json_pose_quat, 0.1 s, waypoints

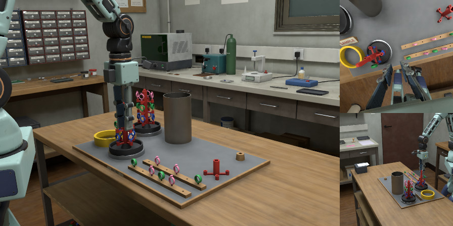R 357 187 147, 0 0 -100, 41 -91 0, 29. Base. Camera 215 -781 429, 27 93 -26, 96 -29 -3
{"arm": {"position": [0.357, 0.187, 0.147], "rotation": [0.002, -0.978, -0.209, 0.000], "gripper": 0.029}, "base": [0.000, 0.000, 0.000]}

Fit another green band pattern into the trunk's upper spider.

{"arm": {"position": [0.361, 0.163, 0.127], "rotation": [0.001, -0.977, -0.215, -0.002]}, "base": [-0.001, 0.000, 0.000]}
